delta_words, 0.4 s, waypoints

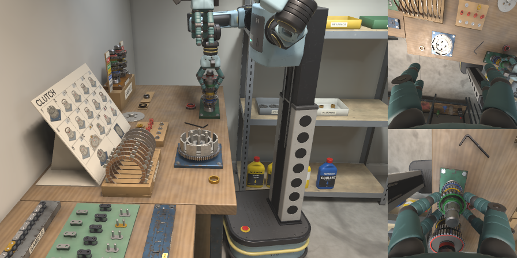R 67 428 1375, 0 100 0, -100 0 -8, 38, tips 20 -27 129, 19 27 130, -19 27 130, -19 -28 130. L 25 175 1058, 0 100 0, -11 0 99, 112, tips 19 66 131, 19 -66 131, -19 -66 131, -19 66 131. Base. Camera 561, 0 42 91, 100 0 0

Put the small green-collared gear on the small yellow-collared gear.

R down 19 ccw 1t500498500i500502500m500502500r500498500 L right 0 tipaway 0 B500500500
